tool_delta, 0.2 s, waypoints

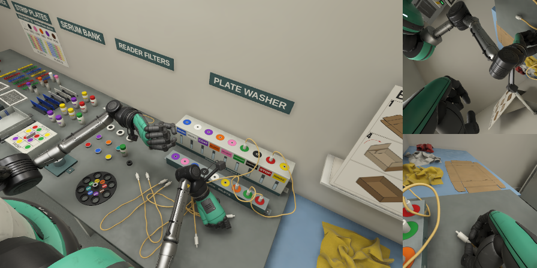R 130 751 351, 42 89 18, 37 1 -93, 2, tips 18 34 107, 19 59 108, 6 43 74, -10 40 66, -22 40 59. L -37 474 468, 99 -10 4, -4 0 100, 6, tips 17 -32 106, 18 -62 108, 6 -44 74, -10 -40 66, -21 -39 59. Base. Camera 754, 5 70 71, 100 -7 0

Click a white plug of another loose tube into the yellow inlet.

R500501502501502500498t500502500i500495500m500500499r500501501l500500500 L500501501500500500499t500500500i500500500m499500500r500500500l500500500 B500500500
